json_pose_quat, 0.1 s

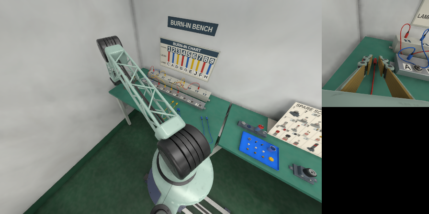R 917 -620 833, 9 -88 -47, -99 -11 0, 26. Base. Camera 23 147 1648, 36 -52 -78, -82 -57 0
{"arm": {"position": [0.917, -0.620, 0.833], "rotation": [0.344, 0.640, -0.573, 0.380], "gripper": 0.026}, "base": [0.000, 0.000, 0.000]}

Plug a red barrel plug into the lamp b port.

{"arm": {"position": [0.917, -0.620, 0.828], "rotation": [0.342, 0.641, -0.572, 0.381]}}
